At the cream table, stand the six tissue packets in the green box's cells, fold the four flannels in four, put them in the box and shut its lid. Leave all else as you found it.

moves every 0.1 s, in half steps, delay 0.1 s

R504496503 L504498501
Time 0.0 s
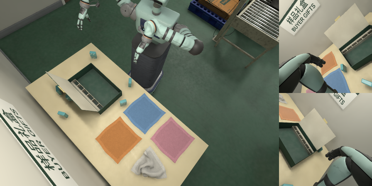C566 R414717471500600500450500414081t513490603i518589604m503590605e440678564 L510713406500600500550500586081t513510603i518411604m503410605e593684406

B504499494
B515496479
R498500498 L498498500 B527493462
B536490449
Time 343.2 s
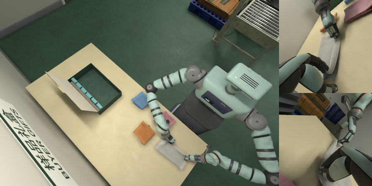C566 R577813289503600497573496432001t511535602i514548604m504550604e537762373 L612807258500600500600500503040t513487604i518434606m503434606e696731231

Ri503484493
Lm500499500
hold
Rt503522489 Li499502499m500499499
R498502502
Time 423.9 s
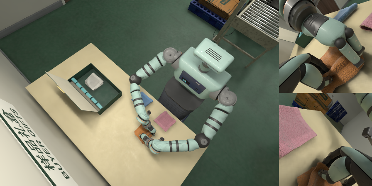C566 R542810304500600500574500432007t512531603i517550604m503552604e508761389 L528810290500600500574500432006t513467602i517449604m503448604e614752281

Ri500485495
Rt504523490 Li498516493m501508497
Rt504523489i501485494m501492497 Lt502478490
Rt504524489i501485494 L504502501
Rm501491498 Li500517493m500508497
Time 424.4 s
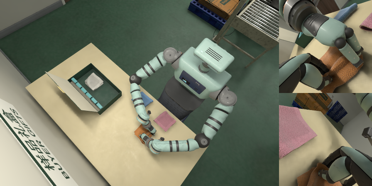C566 R542810304500600500574500432007t512531603i516549604m503551604e508761389 L528810290500600500574500432005t513467603i517450605m504449604e614752281

Li500517493m500509497
Ri500484493m500491497
Rt503525488 Lt502478489
Li499517493
hold
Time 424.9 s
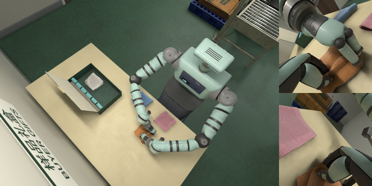C566 R542810304500600500574500432006t513531603i518548604m503550604e508761389 L528810290500600500574500432005t513467603i517450605m504449605e614752281

R500500502
R500496502 L502498500
R500492502 L502490500500502500500t502477489
R500486502m501492497 L502484500
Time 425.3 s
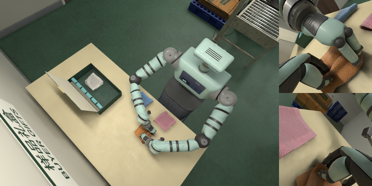C566 R542809304500600500574500432006t513531603i518548604m503550604e508760389 L528810290500600500573500432005t514467603i519450605m504449605e614751281

R502480502 L502480502
R502476502 L502476502i497517492m500509496
R502474502502502500500 L502474502
R502470502 L501470504i499518492
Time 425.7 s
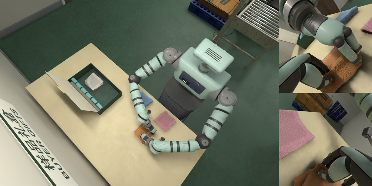C566 R541805304500600500573500432006t513531603i518548604m503550604e506758389 L528806290500600500573500432004t512467603i515450605m503450605e615750280

R500468502 L500466502
R497464504 L498464502
R497462504 L497462504i503517493
R499462504 L497460504
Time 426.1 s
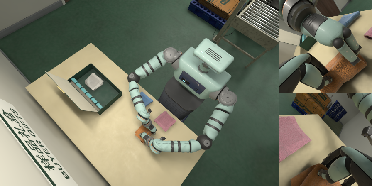C566 R540798305500600501573501431005t513531603i518548604m503550604e504753389 L528798290500600500573500432004t512467603i513451604m503450604e615745279

R499460504 L497460504
R497460506 L497460504
R495460505 L495460505
R495460505 L495460507
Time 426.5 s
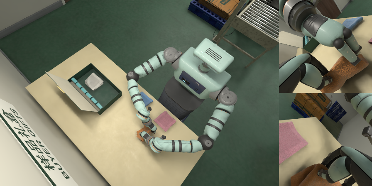C566 R540790305500600501573501432005t513531603i518548604m503550604e503750389 L527791291500600500573500432004t512467603i513451604m503450604e615742278

R493460507 L493458507
R492460509 L493458507
R495464507 L495462507
R497472506 L497472506
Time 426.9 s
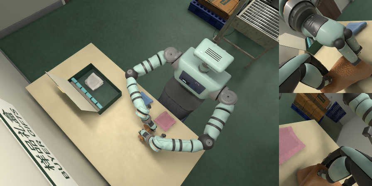C566 R538782306500600501573501432005t513531603i518548604m503550604e500745390 L525782292500600500573500432004t512467603i514451605m503450604e613737278

R499480504 L497480504
hold
hold
hold
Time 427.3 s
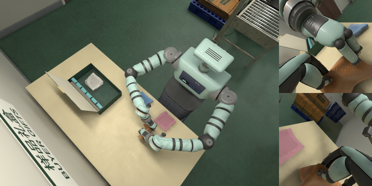C566 R537779307500600501573501432005t513531603i518548604m503550604e500743390 L524779293500600500573500432004t512467603i514451605m503450604e612735278

hold
hold
hold
hold
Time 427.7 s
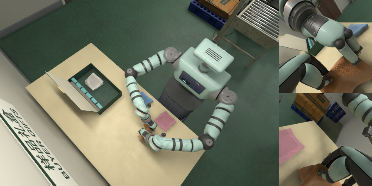C566 R537779307500600501573501432005t513531603i518548604m503550604e500743390 L524779293500600500573500432004t512467603i514451605m503450604e612735278

hold
hold
hold
hold
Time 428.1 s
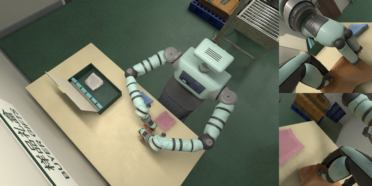C566 R537779307500600501573501432005t513531603i518548604m503550604e500743390 L524779293500600500573500432004t512467603i514451605m503450604e612735278

R502496502
hold
hold
hold
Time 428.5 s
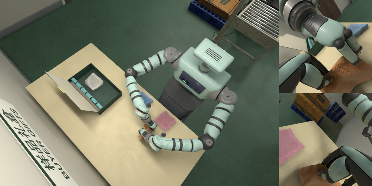C566 R537779307500600501573501432005t513531603i518548604m503550604e500743390 L524779293500600500573500432004t512467603i514451605m503450604e612735278

hold
hold
hold
hold
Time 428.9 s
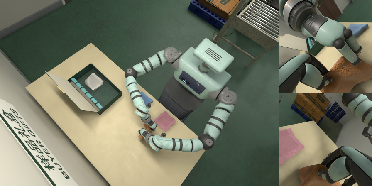C566 R537779307500600501573501432005t513531603i518548604m503550604e500743390 L524779293500600500573500432004t512467603i514451605m503450604e612735278

hold
hold
hold
hold
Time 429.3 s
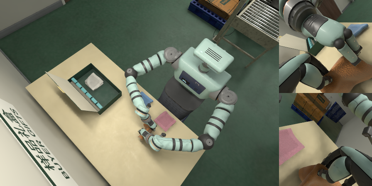C566 R537779307500600501573501432005t513531603i518548604m503550604e500743390 L524779293500600500573500432004t512467603i514451605m503450604e612735278

hold
hold
hold
R502488502 L500488502
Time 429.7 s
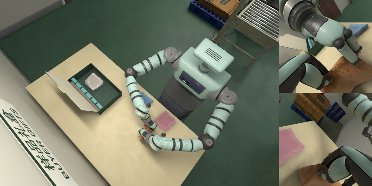C566 R537779307500600501573501432005t513531603i518548604m503550604e500743390 L524779293500600500573500432004t512467603i514451605m503450604e612735278

R499476506 L499476506e491482502
R496464509 L497464507
R494456509 L494456509
R492452511 L492452511
